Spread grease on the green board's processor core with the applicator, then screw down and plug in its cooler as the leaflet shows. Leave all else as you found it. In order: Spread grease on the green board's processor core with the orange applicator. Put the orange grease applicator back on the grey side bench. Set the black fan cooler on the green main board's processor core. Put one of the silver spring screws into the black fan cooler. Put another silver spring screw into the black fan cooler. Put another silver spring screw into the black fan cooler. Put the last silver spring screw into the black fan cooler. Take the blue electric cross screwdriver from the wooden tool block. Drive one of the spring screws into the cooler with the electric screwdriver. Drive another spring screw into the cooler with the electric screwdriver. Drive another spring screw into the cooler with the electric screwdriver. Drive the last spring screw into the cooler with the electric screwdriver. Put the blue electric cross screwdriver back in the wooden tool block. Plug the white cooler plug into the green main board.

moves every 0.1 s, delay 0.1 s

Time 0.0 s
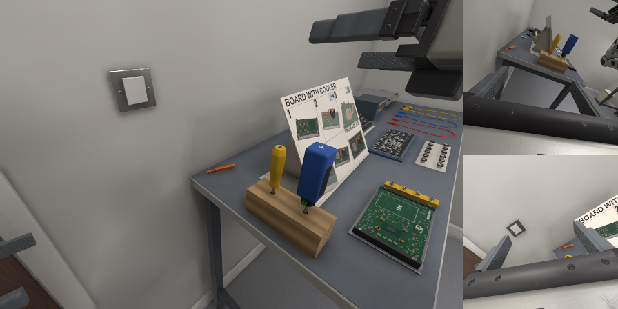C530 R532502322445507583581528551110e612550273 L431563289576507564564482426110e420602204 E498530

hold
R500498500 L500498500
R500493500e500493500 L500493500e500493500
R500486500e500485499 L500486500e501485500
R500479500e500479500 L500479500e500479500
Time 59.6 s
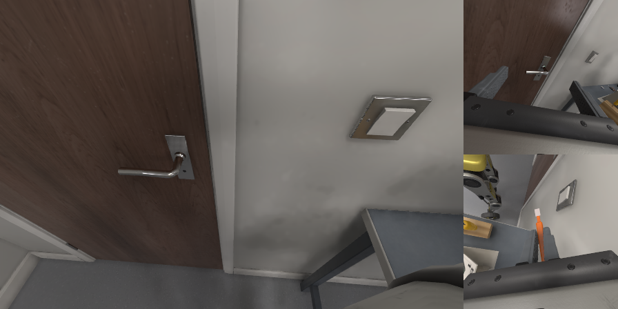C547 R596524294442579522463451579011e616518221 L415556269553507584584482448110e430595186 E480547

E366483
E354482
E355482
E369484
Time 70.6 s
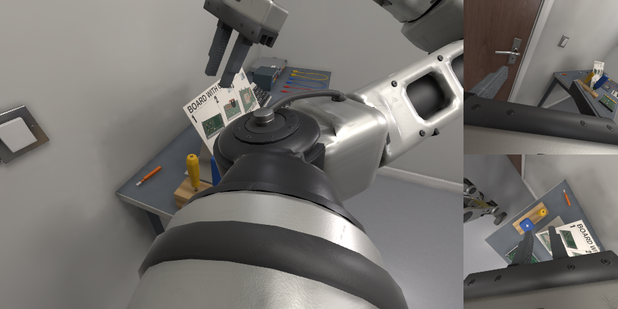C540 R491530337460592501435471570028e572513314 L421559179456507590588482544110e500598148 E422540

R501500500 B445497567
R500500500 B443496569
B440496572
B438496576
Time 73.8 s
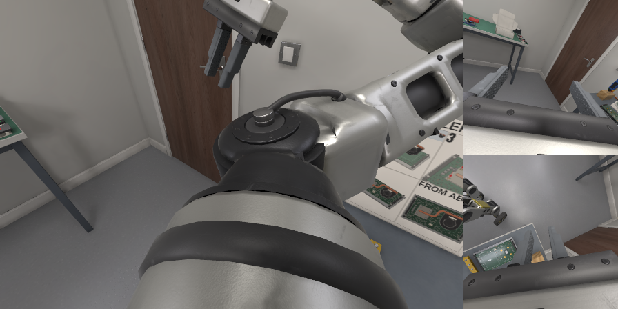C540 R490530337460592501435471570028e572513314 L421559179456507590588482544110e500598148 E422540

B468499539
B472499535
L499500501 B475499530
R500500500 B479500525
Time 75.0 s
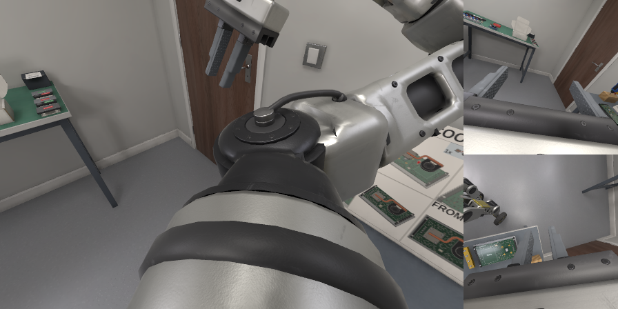C540 R491530337460592501435471570028e572513314 L421559179456507590588482544110e500598148 E422540

L501500500 B488500466
R501500500 B486501458
B483501451
L500500500 B481501444
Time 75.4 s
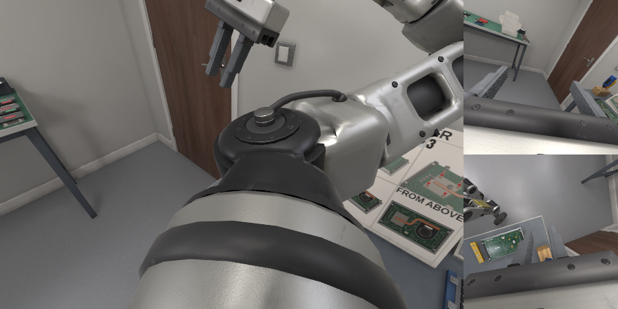C540 R491530337460592501435471570028e572513314 L421559179456507590588482544110e500598148 E422540

R501500500 B479501438
L500500501 B478501432
B476501427
B474502423
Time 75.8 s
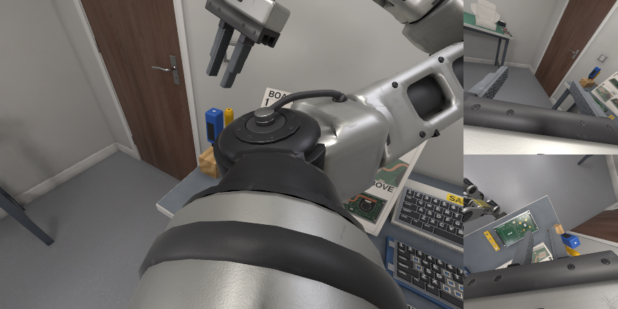C540 R491530337460592501435471570028e572513313 L421559179456507590588482544110e500598148 E422540

R501500500 B473502420
B472502418
B472502416
B472503415
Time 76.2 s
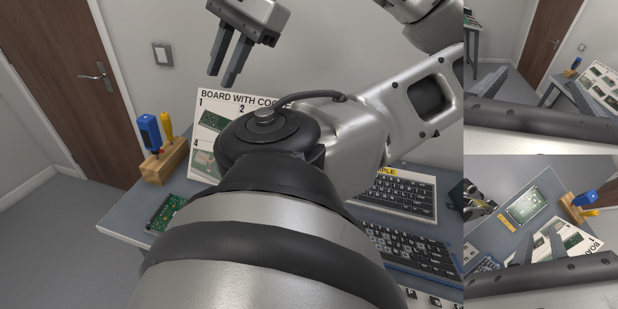C540 R491530337460592500435471570028e572514313 L421559179456507590588482544110e500598148 E422540

B472503416
B473502418
B473502420
B474502422
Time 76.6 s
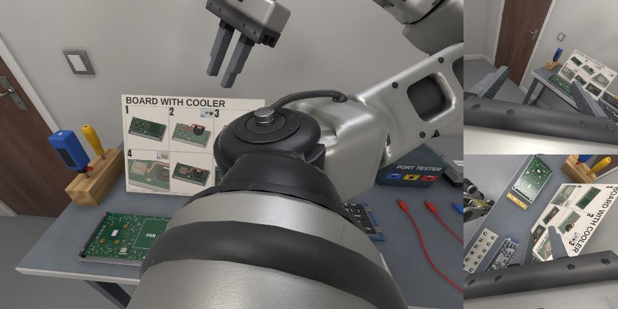C540 R491530337460592500435471570028e572514313 L421559179456507590588482544110e500598148 E422540

B475502426
B477501431
R499500500 B479501437
B482501443
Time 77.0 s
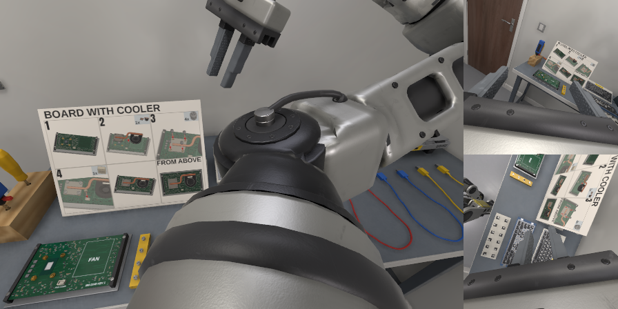C540 R491530337460592501435471570028e572514313 L421559179456507590588482544110e500598148 E422540

B484501450
B486501457
R499500500 L500500499 B488500465
B491500473
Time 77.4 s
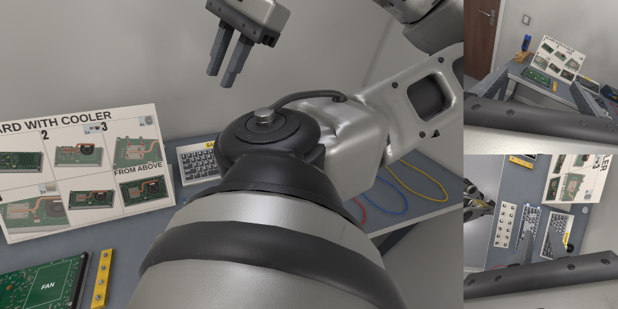C540 R491530337460592501435471570028e572514314 L421559179456507590588482544110e500598148 E422540

B494500482
B497500490
R498500500
L500500500
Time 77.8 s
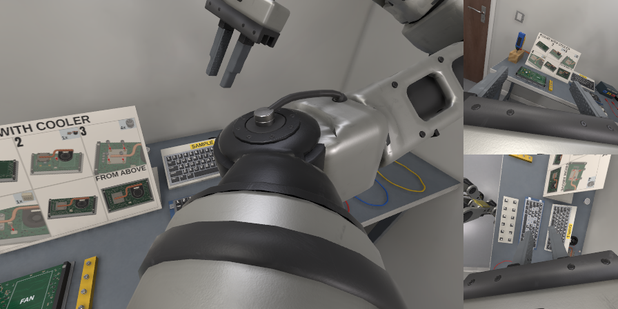C540 R491530337460592501435471570028e572513314 L421559179456507590588482544110e500598148 E422540

hold
hold
hold
B504500500
B516500500
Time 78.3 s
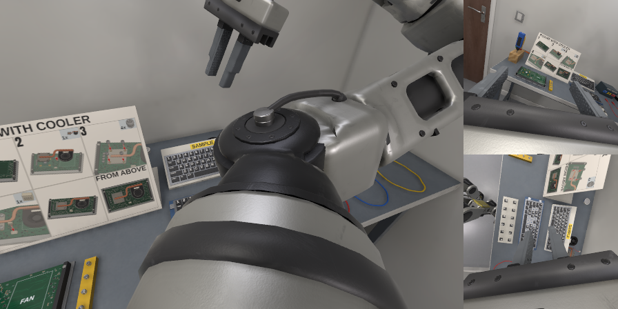C540 R491530337460592501435471570028e572513314 L421559179456507590588482544110e499598148 E422540

B531500500
B539500500
B535500500
B521500500
